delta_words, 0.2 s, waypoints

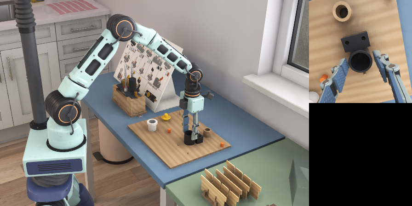R 161 944 1484, 0 100 1, 48 1 -88, 57. Base. Camera 1001, 0 48 88, 100 -1 0

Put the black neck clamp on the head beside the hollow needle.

R left 1 down 4 tipaway 0 B500500500
